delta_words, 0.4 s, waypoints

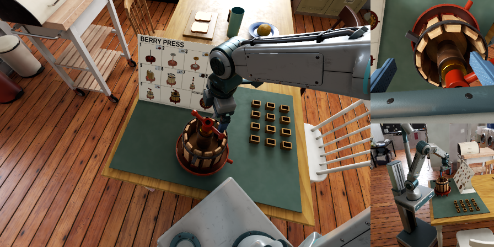R 96 487 307, 1 100 2, 21 1 -98, 110. Base. Head 52 61. Camera 764, 0 87 49, 100 0 0

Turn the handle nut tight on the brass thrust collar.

R left 80 near 20 tipnear 1 ccw 13 open 1 B500500500
